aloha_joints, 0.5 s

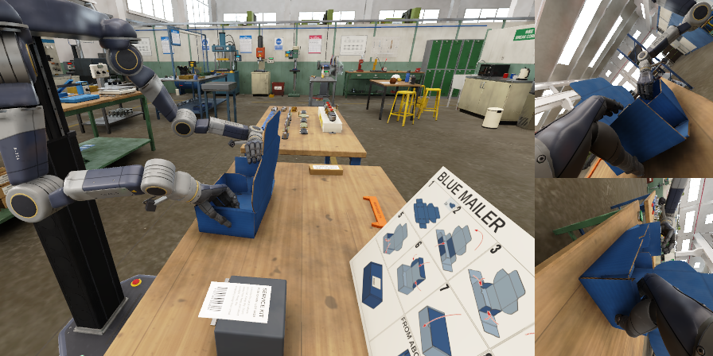R joints 46 6 -50 94 42 -61 -104, 500 -105 846, 62 -4 -78, 6 100 0, 3, tips 13 31 124, 17 49 124, 5 49 122, -12 49 120, -27 49 109. L joints 40 40 -34 38 103 -96 -117, 522 197 887, 23 -69 -68, 1 70 -71, 96, tips 15 12 123, 21 -106 124, 4 -107 125, -12 -107 122, -27 -102 103. Torso joints 639. Base. Camera 681 -725 1262, -11 91 -41, 99 11 0
[0.700, 0.691, -0.594, 0.662, 1.796, -1.683, -2.049, 1.00, 0.015, 0.012, 0.123, 0.021, -0.106, 0.124, 0.004, -0.107, 0.125, -0.012, -0.107, 0.122, -0.027, -0.102, 0.103, 0.807, 0.097, -0.868, 1.637, 0.728, -1.059, -1.810, 0.03, 0.013, 0.031, 0.124, 0.017, 0.049, 0.124, 0.005, 0.049, 0.122, -0.012, 0.049, 0.120, -0.027, 0.049, 0.109, 0.639, 0.000, 0.000, 0.000]

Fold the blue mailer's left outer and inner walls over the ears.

[0.634, 0.742, -0.541, 0.449, 1.884, -1.763, -2.146, 1.00, 0.015, 0.011, 0.123, 0.021, -0.106, 0.124, 0.004, -0.106, 0.125, -0.012, -0.107, 0.122, -0.028, -0.104, 0.102, 0.808, 0.098, -0.868, 1.625, 0.741, -1.056, -1.816, 0.00, 0.018, 0.060, 0.113, 0.019, 0.037, 0.119, 0.005, 0.040, 0.116, -0.012, 0.046, 0.119, -0.028, 0.049, 0.109, 0.639, 0.000, 0.000, 0.000]
